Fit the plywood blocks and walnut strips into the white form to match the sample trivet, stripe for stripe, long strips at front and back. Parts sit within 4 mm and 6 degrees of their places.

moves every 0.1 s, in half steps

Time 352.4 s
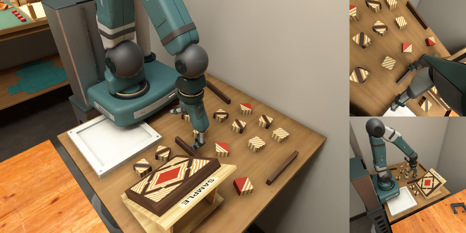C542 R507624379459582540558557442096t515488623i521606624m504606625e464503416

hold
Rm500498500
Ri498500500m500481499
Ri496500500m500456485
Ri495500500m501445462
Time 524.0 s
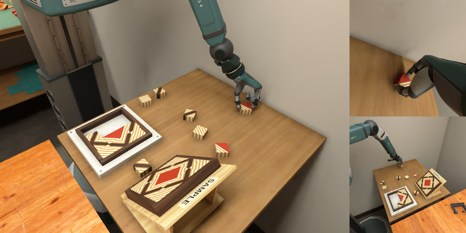C542 R566637420500597476600500499020t516522624i516570625m507544567e492511443

R488458498t500507499m500500497
R459450490500504500500
R426452483500508500500
R401460477500510500500
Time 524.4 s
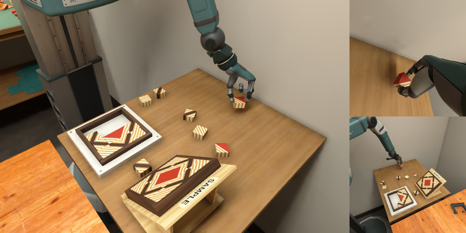C542 R555627417500597476600499496020t515522624i516571625m507544564e489499442

R389470475500512500500
R383480472500514502500
R382484469500514502500
R380488469500516502500
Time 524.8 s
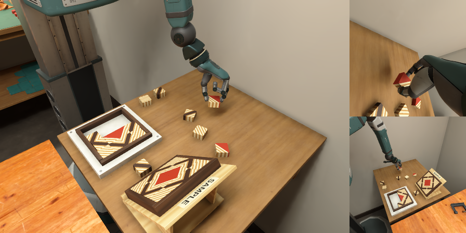C542 R531622412497597476599499486020t515522624i515571625m507544564e483487436

R380490469500516502500
R380494469500518502500
R380496469500520502500
R380498469500522500500
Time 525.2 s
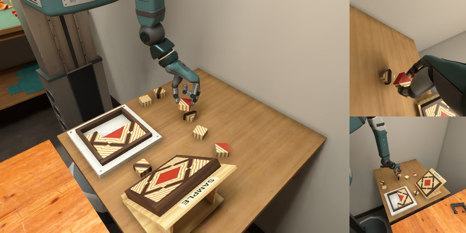C542 R506621406494597477596500473020t515522624i515571625m507544564e476481428

R380498469500524500500
R380500469500526502500
R380502467500526502500
R378504467500528502500
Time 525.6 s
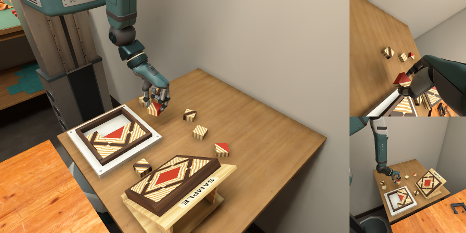C542 R481621400489597478589500455020t515522624i515571625m507544564e467481417

R378504469500530502500
R378506469500534502500
R380510469500534500500
R390512471500534502500
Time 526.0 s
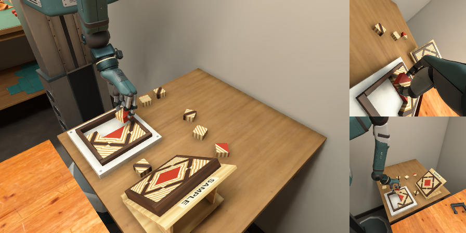C542 R460622395485597481578500437020t515522624i516571625m507544564e454484404

R401514475500530502500
R422514480498524502500
R444514484498518502500
R469508492
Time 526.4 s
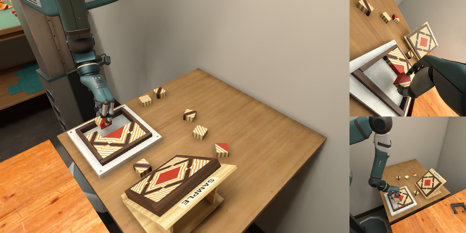C542 R442625391481597484565500424020t515522624i516571625m507544564e442489395

R487502495500504500500
R496500499
hold
R500504500
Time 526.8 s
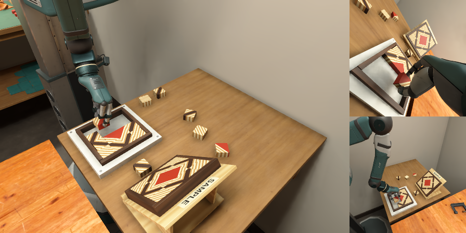C542 R442625391481597484564500423020t515522624i516571625m507544564e440489394

R500516500500498502500
R502528502
R500532500500498502500
R498532498
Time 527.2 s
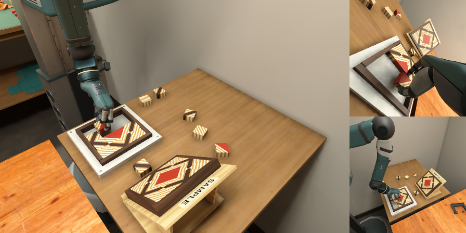C542 R442630391480597484565500424020t515522624i516571625m507544564e441495393

R496524497498500502500
R496516497t501505499i500495499
R496508499t500502500i500498500
R498504500498500500500t500499500i500501500
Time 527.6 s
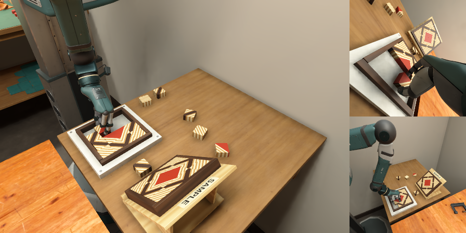C542 R441634391480596483565500424021t516521624i515571626m507544564e441499391

R500500502487500495500t500497500i501503500
R499496504476500489500t500497500i500503500
R499494506470502486500
R501494504470502486500t500499500i500502500m500500503
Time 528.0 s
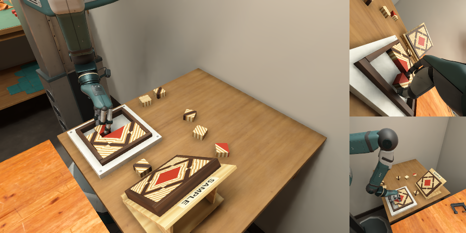C542 R441633391487593467564482425025t515518624i515574626m507544564e441507390

R507496495478500489500i500501500m500500506
R513498484488500491500m500500506
R517500479495500495500m500500505
R514500482
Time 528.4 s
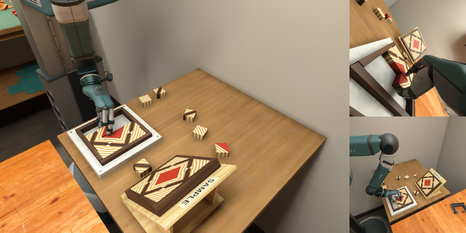C542 R444633388492591459562473427026t515518624i516575626m507544571e442513390

R508500489500500498500
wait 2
Rt500502500
R500500500
R497498504
